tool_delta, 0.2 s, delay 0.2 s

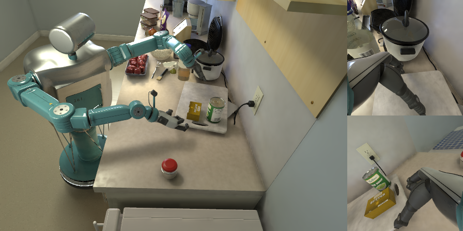R 91 683 744, 64 40 66, 65 18 -74, 66, tips 0 -19 117, 21 42 64, 4 81 125. L 222 673 1088, 62 73 -28, -1 -35 -94, 73, tips 17 29 116, 21 -42 63, 5 -75 123. Camera 760, 5 67 74, 100 -7 0

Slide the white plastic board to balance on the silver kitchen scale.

R506493490500501499499t500500500i500500500m500500500 L499521490500500500501t500501500i500500500m500500500
